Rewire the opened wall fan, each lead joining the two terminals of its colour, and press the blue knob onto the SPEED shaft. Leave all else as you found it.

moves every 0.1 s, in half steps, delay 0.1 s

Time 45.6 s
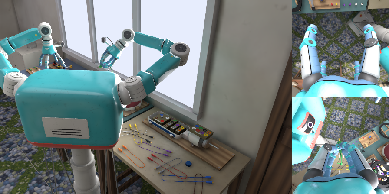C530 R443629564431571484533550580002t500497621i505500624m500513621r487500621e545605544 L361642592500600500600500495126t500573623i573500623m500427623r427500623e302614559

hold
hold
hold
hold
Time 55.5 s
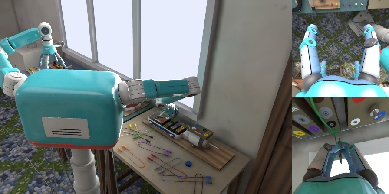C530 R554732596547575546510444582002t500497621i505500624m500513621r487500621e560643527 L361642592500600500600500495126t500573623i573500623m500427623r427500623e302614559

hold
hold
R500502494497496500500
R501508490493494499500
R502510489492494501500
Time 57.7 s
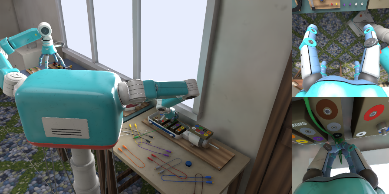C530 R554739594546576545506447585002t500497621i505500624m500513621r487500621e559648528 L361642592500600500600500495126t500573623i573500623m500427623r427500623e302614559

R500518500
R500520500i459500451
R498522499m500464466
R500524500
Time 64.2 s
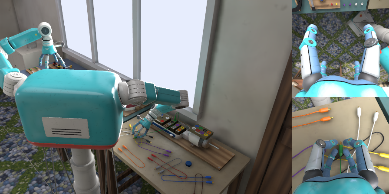C530 R490753563437571467511550586024t500482623i518500623m500519623r481500623e547667533 L361642592500600500600500495126t500573623i573500623m500427623r427500623e302614559

R500518500
Rt500504500i496500500m500498501r502500501
Ri495500500m500503501r497500501
Rt500505500i495500500r496500502
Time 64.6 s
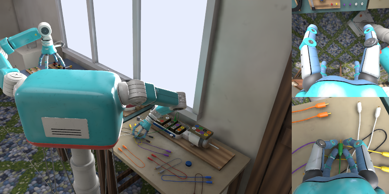C530 R490755564437571468512550586019t500483623i517500623m500516622r484500622e546668533 L361642592500600501600500495126t500573623i573500623m500427623r427500623e302614559

Rt500505500i495500500
Rt500504500i495500500m500504502
Rt500505500i495500500
Rt500505500i494500500
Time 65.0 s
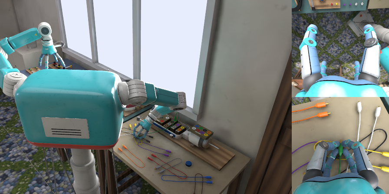C530 R490755564437571468512550586014t500489623i512500623m500516621r484500621e546668533 L361642592500600500600500495126t500573623i573500623m500427623r427500623e302614559

Rt500505500i494500500
Rt500505500i494500500
Rt500501499i497500498m500503501r498500501
Rt500514491i478500485m500484492r517500492
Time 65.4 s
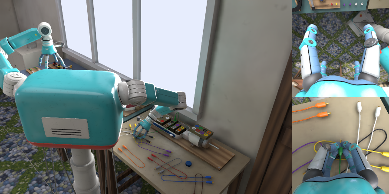C530 R490755564437571468512550586010t500493624i508500625m500516621r484500621e546668533 L361642592500600500600500495126t500573623i573500623m500427623r427500623e302614559

Rt500526479i463500466m500468477r532500477
Rt500532471i458500451m500460464r540500463
Rt500529473i459500452m500462465
Rr537500464
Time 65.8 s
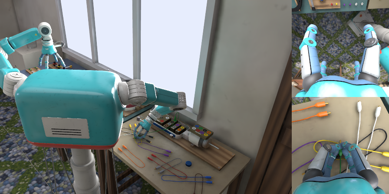C530 R490756564437571468512550586002t500497621i506500623m500513620r487500621e546669533 L361642592500600500600500495126t500573623i573500623m500427623r427500623e302614559

hold
Ri459500453
R500504494
R501490496
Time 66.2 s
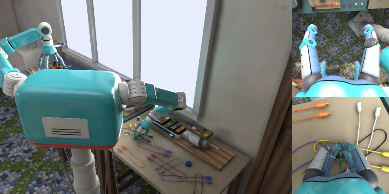C530 R490756564437570468511550586002t500498621i506500623m500513621r487500621e546669533 L361642592500600500600500495126t500573623i573500623m500427623r427500623e302614559

R505472494500500497500
R528442490509500492500t500525477i461500457m500465468r535500468
R554424483519498487500t500521484i465500468m500470477r530500477e563416467
R579424479527496481500t500519485i467500470m500472479r529500479e566400454
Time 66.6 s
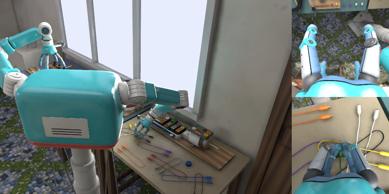C530 R494748562440574471513545588002t500498620i506500623m500513621r487500621e555658529 L361642592500600500600500495126t500573623i573500623m500427623r427500623e302614559

R594436473532494475500
R604448471536492470500m500471479
R606456470539492467500r529500478
R606458470540490463500
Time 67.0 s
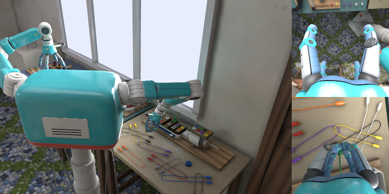C530 R515736557457590489515519597002t500498620i506500623m500513621r488500621e566637514 L361642592500600500600500495126t500573623i573500623m500427623r427500623e302614559

R606458470540490460500
R606460470538488459500
R606462470538488456500
R604462471535488456500
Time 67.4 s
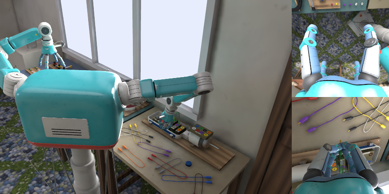C530 R538727552485598514508487599002t500498620i506500623m500513621r488500621e568621498 L361642592500600500600500495126t500573623i573500623m500427623r427500623e302614559

R600462473532490457500
R599464474529490457500
R596464475527490460500
R600464476524492460500
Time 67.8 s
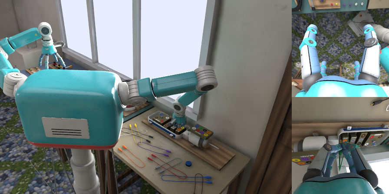C530 R560720546514592536493465593002t500498620i506500623m500513621r488500621e566610487 L361642592500600500600500495126t500573623i573500623m500427623r427500623e302614559

R607466477524494460500
R601480490520494465500
R585502512514494475500
R560516525509498484500
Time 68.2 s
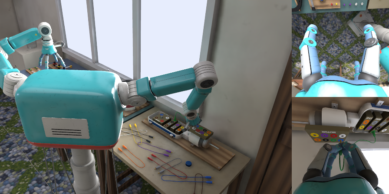C530 R582714543534579550478455586002t500498620i506500623m500513621r488500621e565608485 L361642592500600500600500495126t500573623i573500623m500427623r427500623e302614559

R535518527
R516512519
hold
hold
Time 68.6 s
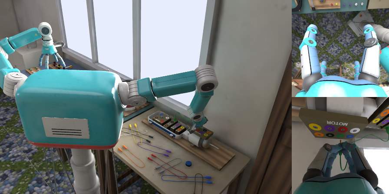C530 R589718548538576552475454585002t500498620i506500623m500513621r488500621e567613487 L361642592500600500600500495126t500573623i573500623m500427623r427500623e302614559

hold
hold
R500502497497496497500
R501508496497494495500
R501510496
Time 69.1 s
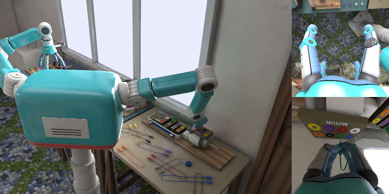C530 R589718548538576552473455585002t500498620i506500623m500513621r488500621e567613488 L361642592500600500600500495126t500573623i573500623m500427623r427500623e302614559

R500508497
R498508499
R498508499
R498506499
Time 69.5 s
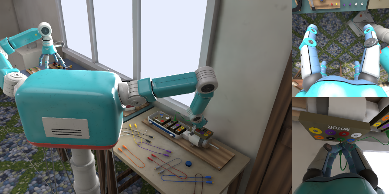C530 R589721548538576552472456585002t500498620i506500623m500513621r488500621e568615489 L361642592500600500600500495126t500573623i573500623m500427623r427500623e302614559

R498506499
R498506499t500522481i463500464m500468473r532500473
Rt500524478i461500458m500465469r535500468
Rt500527475i459500453m500463464r537500464
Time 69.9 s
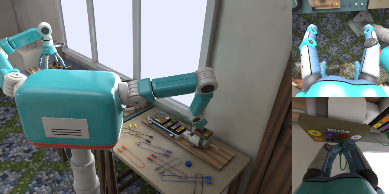C530 R589722548539576553472455585002t500498620i506500623m500513621r488500621e568616489 L361642592500600500600500495126t500573623i573500623m500427623r427500623e302614559

hold
hold
R501502498500498500500t500526475
hold
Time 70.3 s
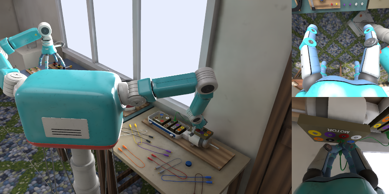C530 R589722548539576553472455585001t500498620i506500623m500513621r488500621e568616489 L361642592500600500600500495126t500573623i573500623m500427623r427500623e302614559

R501506498
R500512500500500500500
R500518497
R501520498
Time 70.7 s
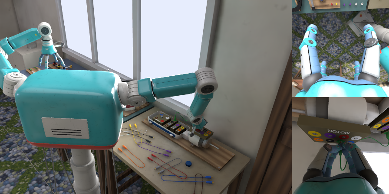C530 R589722548539575554471455584001t500498620i506500623m500513621r488500621e568617489 L361642592501600500600499495126t500573623i573500623m500427623r427500623e302614559

R501524498
R500526500
R501524498
R501526498 L504498501
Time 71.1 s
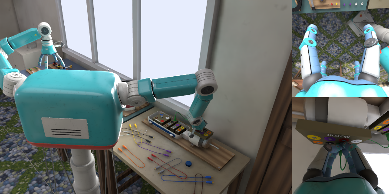C530 R589724548539574554470455584001t500499620i506500623m500513621r488500621e568618490 L360642592501600501600499495126t500573623i573500623m500427623r427500623e302614559

hold
R501526498
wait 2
R501514498
R501504498
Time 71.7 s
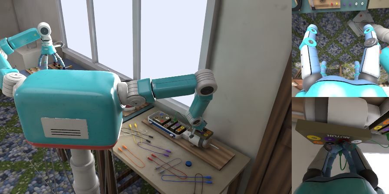C530 R589724548539574554470454584001t500499620i506500623m500513621r488500621e568618490 L360642592501600501600499495126t500573623i573500623m500427623r427500623e302614559

R501498498
R501494498
hold
Rt500519484i467500470m500471477r529500477
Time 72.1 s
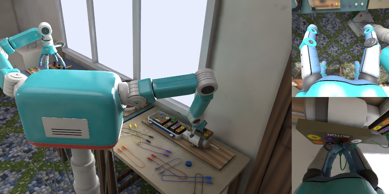C530 R589724548538576553471455585001t500498620i506500623m500513621r488500621e568617489 L361642592500600500600500495126t500573623i573500623m500427623r427500623e302614559

Rt500507495i487500492m500489494r511500494
R501498498t500499500i501500500m500501500r499500500
Rt500498500i502500500m500502500r498500500
Rt500497500i502500499m500502500r497500500
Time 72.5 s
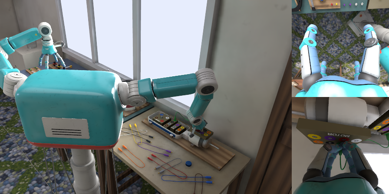C530 R589723547538576553471455585005t500497621i508500624m500516622r486500622e568617489 L361642592500600500600500495126t500573623i573500623m500427623r427500623e302614559

Rt500496500i503500500m500503500r497500500
Rt500489502i510500500m500508501r492500501
Rt500489502i510500500m500509501r490500501
Rt500490502i511500500m500509501r494500501
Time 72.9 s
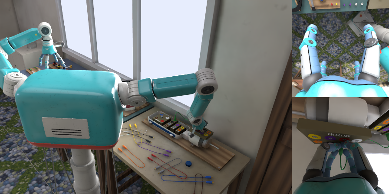C530 R589723547538576553471455585018t500489622i511500622m500521622r481500622e568617489 L361642592500600500600500495126t500573623i573500623m500427623r427500623e302614559

Rt500493501i511500501m500502501r500500501
Rt500489502i515500502m500502501r499500501
Rt500488502i515500502m500498500r501500500
Rt500488502i515500502m500497500
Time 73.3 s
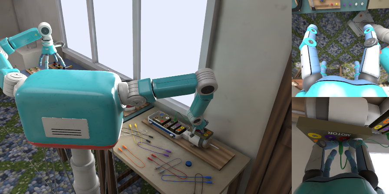C530 R589723548539575553471455584029t500483621i518500621m500526623r477500623e568617489 L361642592500600500600500495126t500573623i573500623m500427623r427500623e302614559

Rt500489503i514500503
Rt500494502i509500502m500498499r502500499
Rt500504499i495500499m500490496r510500496
Rt500512495i484500494m500481490r520500490
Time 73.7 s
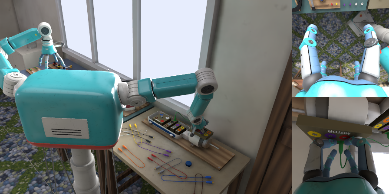C530 R589722548539575553471455584028t500480621i522500620m500522622r480500622e568617489 L361642592501600500600500495126t500573623i573500623m500427623r427500623e302614559

R494500492t500518491i475500488m500474485r526500485
R489484485t500512494i483500491m500482490r517500490
R483472459495494493500t500488506i513500507m500509504r488500505
R476464427487486484500m500511505r487500505
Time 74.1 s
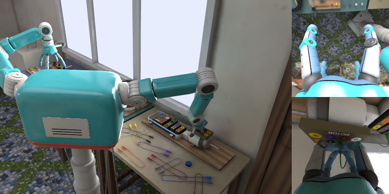C530 R587721544539576553469457585008t500491617i507500615m500512619r490500618e567614487 L361642593500600500600500495126t500573623i573500623m500427623r427500623e302614559

R482470432487486484500m500513505r485500506
R493488468492492493500m500505502r494500502
hold
Rr501500499
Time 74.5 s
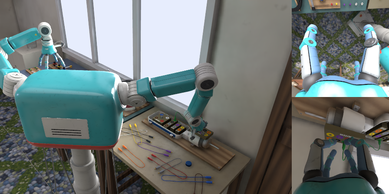C530 R585718536540576550461465585032t500478623i522500623m500524624r476500624e566609484 L361642592500600500600500495126t500573623i573500623m500427623r427500623e302614559

hold
hold
hold
hold
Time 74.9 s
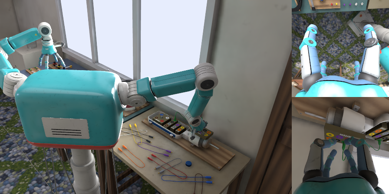C530 R585718536540576550461465585032t500478623i522500623m500523623r477500623e565609484 L361642592500600500600500495126t500573623i573500623m500427623r427500623e302614559

R499486492497498497500
R501476477494494492500
R502488452482482481500
R503506429470470471500
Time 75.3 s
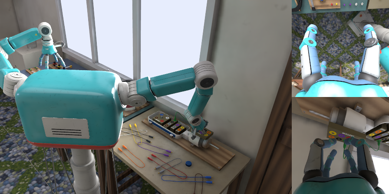C530 R585715531543577548453473584032t500478623i522500623m500523623r477500623e564605483 L361642592500600500600500495126t500573623i573500623m500427623r427500623e302614559

R504518422461462466500
R503522426458460463500
R502524430456460465500
R502524436455460466500
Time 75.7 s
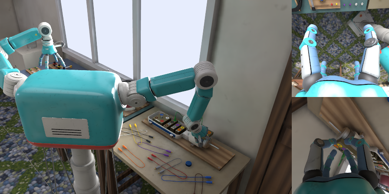C530 R586720515550578538429513569032t500478623i522500623m500523623r477500623e565607483 L361642592500600500600500495126t500573623i573500623m500427623r427500623e302614559

R503524439451460468500
R503524442451460471500
R503524442450460472500
R503522442448460474500
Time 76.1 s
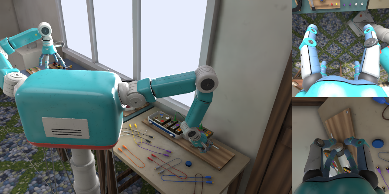C530 R587725502558577525420549535032t500478623i522500623m500523623r477500623e567613484 L361642592500600500600500495126t500573623i573500623m500427623r427500623e302614559

R503522442447460478500
R504524440446460480500
R503526439445460481500
R503528439443460483500
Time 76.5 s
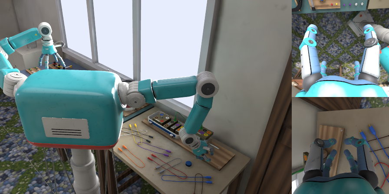C530 R588731489564575513425566488032t500478623i522500623m500523623r477500623e568620484 L361642592500600500600500495126t500573623i573500623m500427623r427500623e302614559

R504534437444462486500
R502542436444462488500
R503552442447464491500
R502560452453470493500e501578517
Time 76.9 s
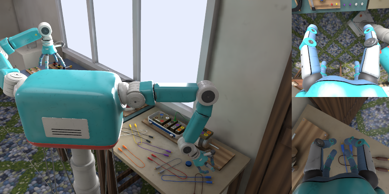C530 R589740475569572501441557443032t500478623i522500623m500523623r477500623e570632484 L361642592500600500600500495126t500573623i573500623m500427623r427500623e302614559

R501554472470482495500e498570514
R499538492
R498518496
hold
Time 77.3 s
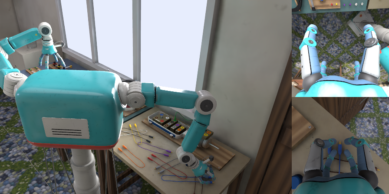C530 R589749472571571497447550431032t500478623i522500623m500523623r477500623e569642486 L361642592500600500600500495126t500573623i573500623m500427623r427500623e302614559

hold
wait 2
R502506501500494500500
R502516501500488500500
R500526500500484500500
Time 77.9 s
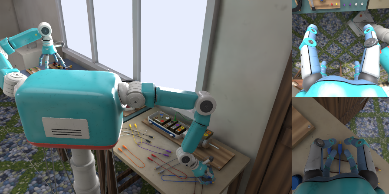C530 R589750472571571499449550430032t500478623i522500623m500523623r477500623e569644486 L361642592500600500600500495126t500573623i573500623m500427623r427500623e302614559

R499532502500484500500
R500526500500488500500
R499520502r499500501
R500518500t500505500i496500500m500498501r501500502
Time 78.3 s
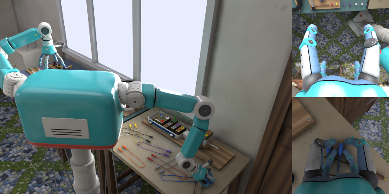C530 R589754472571570506457550425028t500478623i522500623m500519622r481500621e568649486 L360642592501600500600499495126t500573623i573500623m500427623r427500623e302614559

Rr500500502
Rt500505500i495500500m500505502r495500502
Rt500505500i495500500r493500502
Rt500505500i495500500m500506502
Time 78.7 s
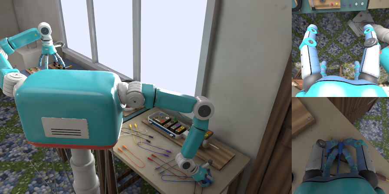C530 R589755473571570506456550426019t500483623i518500623m500515621r484500621e568649486 L360642592501600500600499495126t500573623i573500623m500427623r427500623e302614559

Rt500505500i495500500
Rt500505500i495500500
Rt500505500i495500500
Rt500505500i495500500
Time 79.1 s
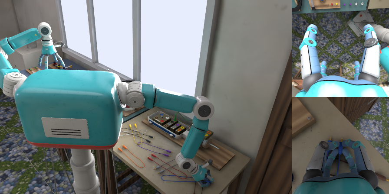C530 R589755473571570506456550426013t500489623i513500623m500515620r484500620e568649486 L361642592501600500600499495126t500573623i573500623m500427623r427500623e302614559

Rt500505500i495500500
Rt500505500i495500500
Rt500505500i494500500
Rt500501500i493500500
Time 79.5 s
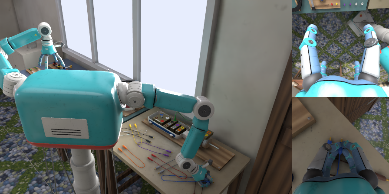C530 R589755473571570506456550426008t500494624i509500624m500515620r484500620e568649486 L361642592501600500600499495126t500573623i573500623m500427623r427500623e302614559

Rt500509495i488500493m500495499r504500499
Ri488500493r504500500
hold
Rm500496499
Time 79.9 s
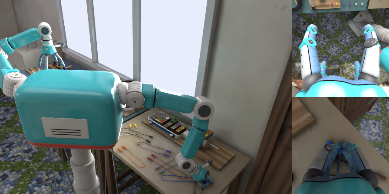C530 R589755472571570506456551426006t500495624i508500625m500515621r485500620e568649486 L361642592501600500600499495126t500573623i573500623m500427623r427500623e302614559

hold
Ri488500493r504500499
Rt500509495i486500492m500494498r505500498
Rt500510494i485500491m500493497r506500497
Rt500511494i484500490m500492496r508500497
Rt500510494i485500491m500493497r506500497
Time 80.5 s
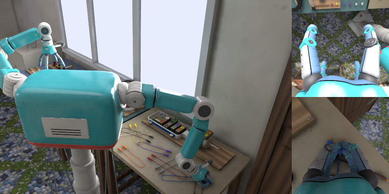C530 R589755472571570506456551426005t500495623i508500624m500514621r485500620e568649486 L361642592501600500600499495126t500573623i573500623m500427623r427500623e302614559

Rt500507496i489500494m500497499r502500499
Rt500508496i488500493m500496498r503500499
Rt500509495i486500492m500494498r505500498
Rt500510494i485500491m500493497r506500497
Rt500511494i484500490m500492496r507500497
Rt500512493i482500489m500490495r509500496
Rt500508496i487500493m500495498r504500499
Rt500507496i489500494m500497499r502500499
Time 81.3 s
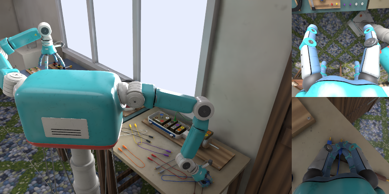C530 R589755472571570506456551426005t500496623i508500624m500514621r485500620e568649486 L361642592501600500600499495126t500573623i573500623m500427623r427500623e302614559

hold
Ri488500493m500495498r504500499
Rt500509495i486500492m500494498r505500498
Rt500510494i485500491m500493497r506500498
Rt500511494i484500490m500492496r508500497
Rt500512493i482500489m500490495r509500496
hold
Rt500513492i480500487m500488494r511500495
Rt500509495i485500492m500493498r505500498
Rt500507496i489500494m500497499r502500499
Rt500508496i487500493m500495498r504500499
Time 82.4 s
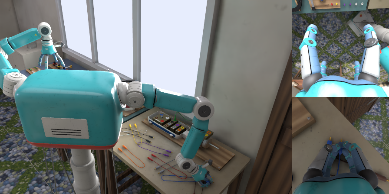C530 R589755472571570506456551425005t500495624i508500624m500514621r485500621e568649486 L361642592501600500600499495126t500573623i573500623m500427623r427500623e302614559

Rt500509495i486500492m500494497r505500498
Rt500510494i484500491m500493497r506500497
Rt500511494i483500490m500491496r508500497
Rt500512493i482500489m500490495r509500496
Rt500513492i481500488m500489494r510500495
Ri480500487m500488494r511500494
Rt500514491i478500486m500486493r512500494
Rt500515491i477500485m500485492r513500493
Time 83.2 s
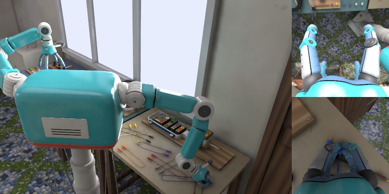C530 R589755472571570506457551425005t500496623i508500624m500514621r486500620e568649486 L361642592501600500600499495126t500573623i573500623m500427623r427500623e302614559

Rt500516490i476500484m500484492r514500493
Rt500516489i475500482m500483490r516500491
hold
Rt500513492i480500487m500488494r510500495
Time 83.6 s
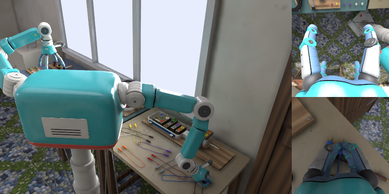C530 R589755472571570506457551425004t500496623i507500624m500514621r487500620e568649486 L361642592501600500600499495126t500573623i573500623m500427623r427500623e302614559

Rt500512493i481500488m500489494r509500496
hold
Rt500513492i480500487m500488494r510500495
Rt500511493i482500489m500489495r509500496
Rt500502497i492500494m500494498r505500499
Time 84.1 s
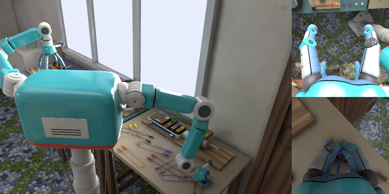C530 R589755472571570506457551425004t500496623i508500624m500514621r486500620e568649486 L361642592501600500600499495126t500573623i573500623m500427623r427500623e302614559

Rt500492499i504500498m500499501r500500502
Rt500489500i508500499m500502502r498500502
Rm500502503r498500503
hold
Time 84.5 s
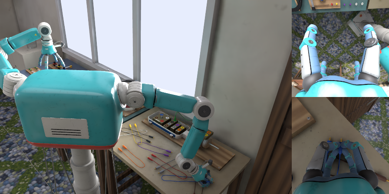C530 R589755472571570506456550425014t500486623i513500622m500514621r486500621e568649486 L361642592501600500600499495126t500573623i573500623m500427623r427500623e302614559

Ri503500501m500503503r497500503
R503510500r497500503
Rt500505500i496500500m500503501r497500501
R503510500
Ri495500500m500502501
